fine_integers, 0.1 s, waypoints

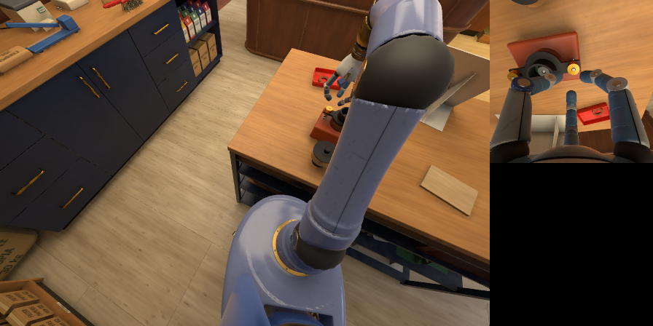R 544 -93 180, 0 0 -100, 88 47 0, 31, tips 0 -23 146, 20 12 147, -21 12 146. Base. Head 8 62. Camera 4 160 628, 47 6 -88, 14 -99 0
54358,-9280,17984,-16130,-26958,-39,3121,0,-2344,14633,2018,1159,14655,-2086,1207,14633,0,0,0,1380,10807

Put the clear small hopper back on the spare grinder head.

54571,-8877,15739,-15059,-27557,-45,3118,0,-2325,14639,2033,1133,14651,-2098,1209,14628,0,-45,2,1353,10799
